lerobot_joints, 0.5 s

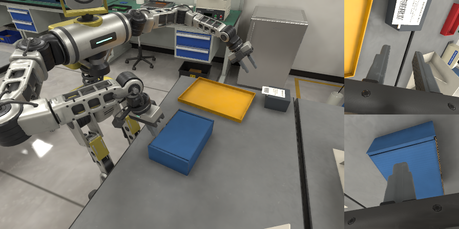R joints 81 43 -83 114 81 -77 -22, 431 -99 197, 17 25 -95, -98 -1 -18, 0. L joints 61 84 -68 91 65 -45 -56, 521 538 206, 66 18 -73, 70 22 68, 34. Torso joints 437. Base. Camera 787 -481 702, -46 62 -64, 80 60 1
{"right_j1.pos": 81.5, "right_j2.pos": 43.5, "right_j3.pos": -82.8, "right_j4.pos": 113.7, "right_j5.pos": 80.6, "right_j6.pos": -76.8, "right_j7.pos": -22.1, "right_grip.pos": 0, "left_j1.pos": 61.3, "left_j2.pos": 83.8, "left_j3.pos": -68.2, "left_j4.pos": 91.2, "left_j5.pos": 65.4, "left_j6.pos": -44.6, "left_j7.pos": -56.2, "left_grip.pos": 31, "t1.pos": 437.2, "forward.pos": 0.0, "left.pos": 0.0, "turn_left.pos": 0.0}

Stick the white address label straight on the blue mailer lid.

{"right_j1.pos": 81.5, "right_j2.pos": 43.4, "right_j3.pos": -82.8, "right_j4.pos": 113.6, "right_j5.pos": 80.6, "right_j6.pos": -76.9, "right_j7.pos": -22.1, "right_grip.pos": 0, "left_j1.pos": 51.6, "left_j2.pos": 86.9, "left_j3.pos": -71.7, "left_j4.pos": 88.9, "left_j5.pos": 38.4, "left_j6.pos": -19.5, "left_j7.pos": -32.6, "left_grip.pos": 31, "t1.pos": 437.2, "forward.pos": -0.1, "left.pos": 0.0, "turn_left.pos": 0.0}
